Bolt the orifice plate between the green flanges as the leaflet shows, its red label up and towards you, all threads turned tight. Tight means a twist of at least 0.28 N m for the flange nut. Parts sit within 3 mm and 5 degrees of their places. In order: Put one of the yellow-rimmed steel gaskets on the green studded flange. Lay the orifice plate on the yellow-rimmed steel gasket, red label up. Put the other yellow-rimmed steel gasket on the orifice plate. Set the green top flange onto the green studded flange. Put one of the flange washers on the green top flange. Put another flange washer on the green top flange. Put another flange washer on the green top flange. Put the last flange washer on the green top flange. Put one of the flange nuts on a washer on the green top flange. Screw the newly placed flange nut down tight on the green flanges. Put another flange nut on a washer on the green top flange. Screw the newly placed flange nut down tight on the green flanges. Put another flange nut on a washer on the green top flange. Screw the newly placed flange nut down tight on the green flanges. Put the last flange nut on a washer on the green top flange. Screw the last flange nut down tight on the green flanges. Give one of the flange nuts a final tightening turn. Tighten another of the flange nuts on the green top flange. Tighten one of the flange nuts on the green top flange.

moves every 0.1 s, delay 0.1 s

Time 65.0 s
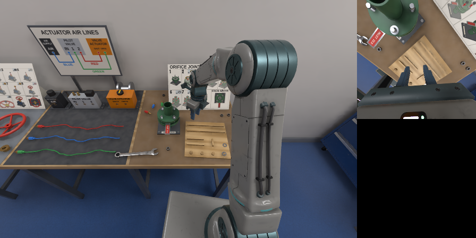C548 R527652385500600500563500578035e540540315

R548522476500498500500
R547523476500497500500
R547525476
R545527476500498499500
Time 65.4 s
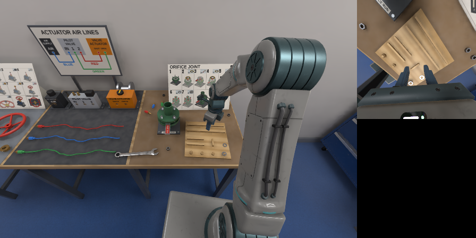C548 R547661375500600500560500580038e549539313

R542528478500498499500
R537529481500498500500
R527527487
R516522492
